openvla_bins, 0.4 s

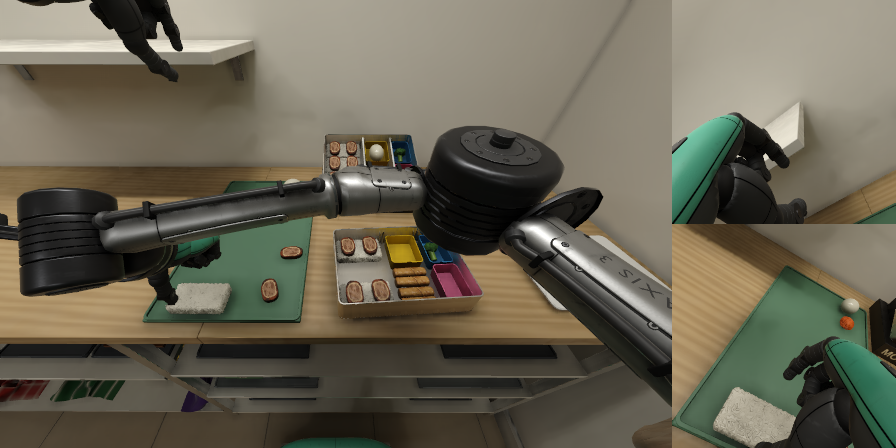R -247 82 371, -21 72 66, 1 -67 74, 45, tips 15 5 125, 15 88 125, 7 43 74, -10 41 66, -21 39 59. L -222 -227 304, -1 21 98, 1 98 -21, 21, tips 16 -22 124, 15 -72 126, 6 -43 74, -10 -40 66, -21 -39 60. Base. Head 0 34. Camera 402, 0 -74 -67

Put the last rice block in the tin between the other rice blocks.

127 128 128 128 127 129 121 128 128 128 128 128 128 128 128 128 128 128 128 128 128 128 128 128 128 128 128 128 54 128 128 128 128 128 128 128 128 128 128 128 128 128 128 128 128 128 128 128 128
